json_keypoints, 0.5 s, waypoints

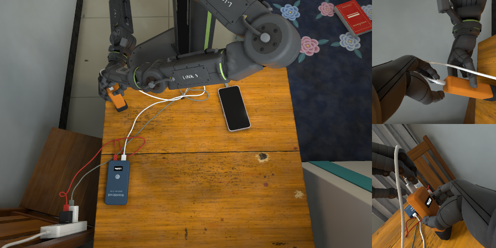R 356 260 731, 12 97 -20, 99 -12 3, 29, tips 13 18 105, 21 60 105, 5 60 106, -8 36 47, -19 35 43. L 357 268 799, 60 -7 -80, -25 93 -27, 24, tips 13 -22 105, 20 -57 105, 5 -60 105, -9 -34 55, -18 -33 50. Base. Camera 364 714 1551, -17 -29 -94, -85 53 0
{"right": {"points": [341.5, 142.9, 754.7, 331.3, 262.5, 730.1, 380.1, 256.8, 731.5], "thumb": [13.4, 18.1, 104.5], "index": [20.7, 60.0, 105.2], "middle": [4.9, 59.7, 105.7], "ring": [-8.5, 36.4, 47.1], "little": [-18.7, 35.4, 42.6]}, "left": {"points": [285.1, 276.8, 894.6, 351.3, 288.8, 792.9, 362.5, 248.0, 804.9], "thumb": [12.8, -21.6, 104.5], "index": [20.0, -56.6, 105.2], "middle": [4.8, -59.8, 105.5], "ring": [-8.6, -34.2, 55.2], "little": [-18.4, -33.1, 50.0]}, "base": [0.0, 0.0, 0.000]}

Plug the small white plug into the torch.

{"right": {"points": [341.2, 143.1, 754.6, 338.9, 261.7, 730.0, 372.1, 257.9, 731.0], "thumb": [15.3, 51.0, 92.6], "index": [18.5, 43.1, 100.2], "middle": [4.1, 43.7, 99.1], "ring": [-8.5, 35.4, 48.1], "little": [-17.7, 34.4, 43.6]}, "left": {"points": [276.0, 275.9, 904.2, 342.5, 287.2, 802.6, 353.3, 247.7, 814.2], "thumb": [12.7, -21.7, 104.5], "index": [19.9, -56.9, 104.9], "middle": [5.8, -57.0, 105.3], "ring": [-8.6, -34.2, 54.5], "little": [-18.0, -33.2, 49.4]}}
